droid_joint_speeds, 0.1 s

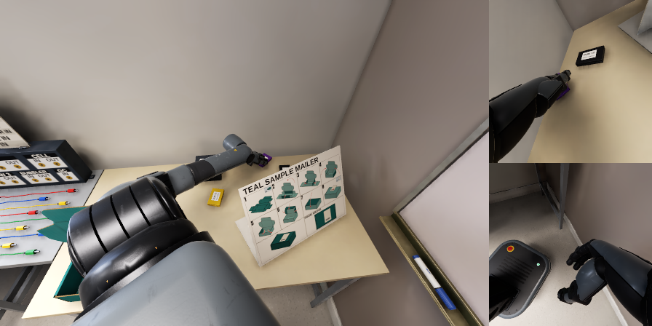R joints -35 25 -14 102 28 -56 8, 195 -286 726, -52 22 -83, 85 3 -53, 52, tips 17 12 124, 27 80 125, 6 81 125, -16 81 121. L joints 3 50 -9 79 48 -47 6, 532 526 892, -9 -1 -100, -99 -11 9, 28, tips 58 -103 74, 33 -143 97, 6 -153 101, -22 -144 97. Torso joints 819. Base. Head 50 45. Camera 103 63 1576, 45 54 -71, 77 -64 0

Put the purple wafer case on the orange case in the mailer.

[0.00, 0.00, 0.00, 0.00, 0.00, 0.00, 0.00, 0.46, 0.000, 0.000, 0.000, 0.000, 0.000, 0.000, 0.000, 0.000, 0.000, 0.000, 0.000, 0.000, 0.07, -0.07, -0.07, -0.18, 0.01, 0.09, -0.08, 0.71, 0.000, 0.000, 0.000, 0.000, 0.000, 0.000, 0.000, 0.000, 0.000, 0.000, 0.000, 0.000, 0.000, 0.000, 0.000, 0.00, 0.00, 0.00]
